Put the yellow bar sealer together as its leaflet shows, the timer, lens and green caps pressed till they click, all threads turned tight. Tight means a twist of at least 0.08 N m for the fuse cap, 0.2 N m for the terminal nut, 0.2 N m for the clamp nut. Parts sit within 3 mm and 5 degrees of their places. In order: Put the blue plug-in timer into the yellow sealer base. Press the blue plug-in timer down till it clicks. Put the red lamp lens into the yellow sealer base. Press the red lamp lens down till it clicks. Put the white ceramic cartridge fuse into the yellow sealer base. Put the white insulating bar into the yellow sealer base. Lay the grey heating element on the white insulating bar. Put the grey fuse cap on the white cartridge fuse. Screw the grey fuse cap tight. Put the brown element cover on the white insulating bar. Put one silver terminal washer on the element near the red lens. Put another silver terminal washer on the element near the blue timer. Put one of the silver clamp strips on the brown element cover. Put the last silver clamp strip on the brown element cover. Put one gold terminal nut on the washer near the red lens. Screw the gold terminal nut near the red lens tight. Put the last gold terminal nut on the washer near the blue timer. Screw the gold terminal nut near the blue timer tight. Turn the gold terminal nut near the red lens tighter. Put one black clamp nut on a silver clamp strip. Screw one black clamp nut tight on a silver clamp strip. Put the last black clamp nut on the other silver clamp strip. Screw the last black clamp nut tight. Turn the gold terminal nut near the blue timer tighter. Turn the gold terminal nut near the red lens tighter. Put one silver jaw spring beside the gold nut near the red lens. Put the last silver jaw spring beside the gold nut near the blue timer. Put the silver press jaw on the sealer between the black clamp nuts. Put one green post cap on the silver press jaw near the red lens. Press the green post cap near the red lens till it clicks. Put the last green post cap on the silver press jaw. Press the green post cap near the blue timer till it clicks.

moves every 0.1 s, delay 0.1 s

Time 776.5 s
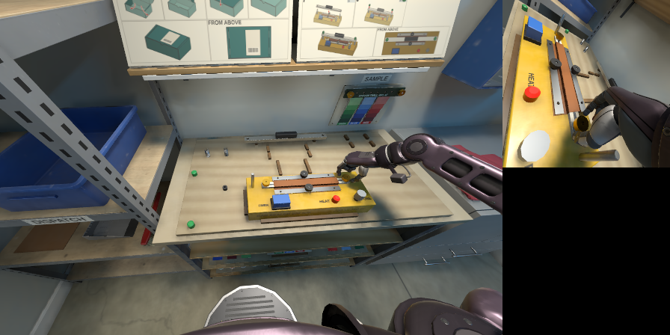C549 R581609332499600501421499561019t513517604i513561605m505537562r492533555l482533550e614558256

R499499500500480500500
R499499499500480500500
R499500499500480500500
R499500499500486499500
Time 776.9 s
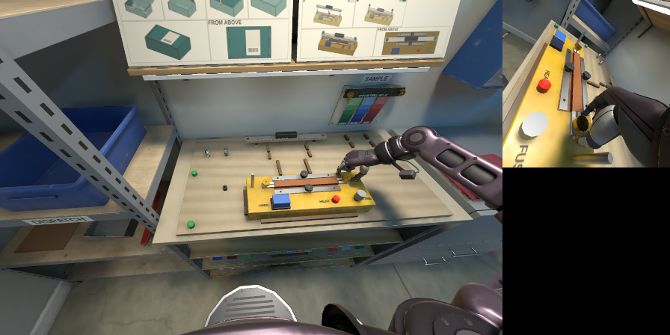C549 R581609332499600500407499537019t513517604i513561605m505537562r492533555l482533550e611561262

R499499500500493499500
hold
R499499499500500500500
hold
